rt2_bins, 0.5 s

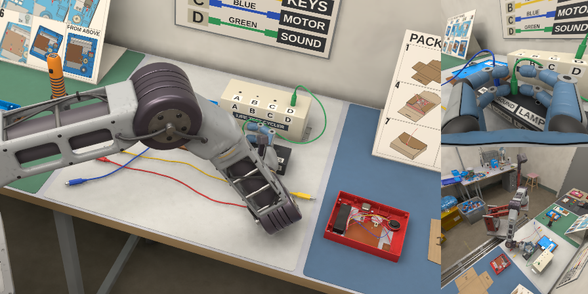R 460 -672 64, 99 -12 0, -12 -99 -1, 15, tips 18 -15 130, 18 15 131, -18 16 131, -18 -15 131. Base. Camera -468 -190 945, 68 -31 -67, -37 -93 6

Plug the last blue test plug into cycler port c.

0 92 132 151 165 150 123 214 128 125 128 128 130 128 128 130 128 128 126 128 128 128 128
